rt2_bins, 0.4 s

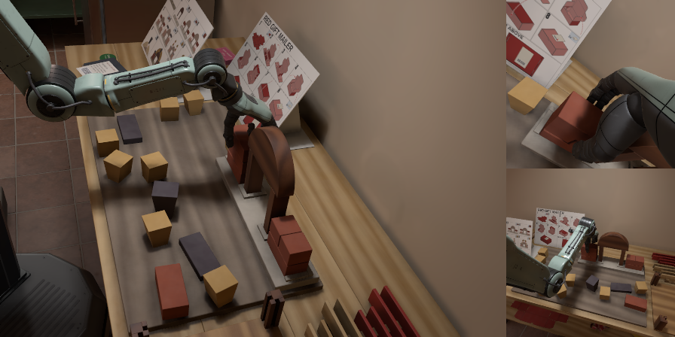R 574 394 149, 0 -1 -100, 71 71 -1, 69, tips 19 12 149, 31 100 150, 8 100 150, -13 50 74. Base. Camera 941 -586 926, -25 73 -64, 90 41 12

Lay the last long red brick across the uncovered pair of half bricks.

0 121 134 144 128 128 128 99 128 128 128 128 128 128 128 128 128 128 126 131 128 128 128
